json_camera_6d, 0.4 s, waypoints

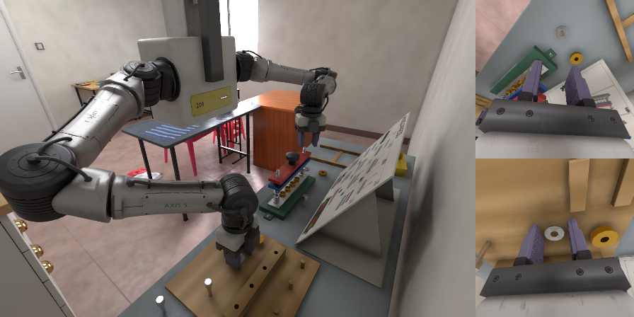R 4 229 536, 3 88 47, 58 -40 71, 38. L 258 -60 832, 3 88 47, 100 -3 -1, 38. Base. Camera 472, -4 -88 -47
{"right": {"position": [0.004, 0.229, 0.536], "rotation": [-0.814, -0.247, 0.526, 0.580, -0.399, 0.710], "gripper": 0.038}, "left": {"position": [0.258, -0.060, 0.832], "rotation": [-0.002, -0.465, 0.885, 0.999, -0.032, -0.014], "gripper": 0.038}, "base": [0.000, 0.000, 0.000]}

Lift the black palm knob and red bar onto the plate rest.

{"right": {"position": [0.003, 0.229, 0.536], "rotation": [-0.814, -0.247, 0.526, 0.580, -0.399, 0.710], "gripper": 0.038}, "left": {"position": [0.215, -0.075, 0.749], "rotation": [-0.433, -0.404, 0.805, 0.900, -0.232, 0.368], "gripper": 0.056}, "base": [0.000, 0.000, 0.000]}
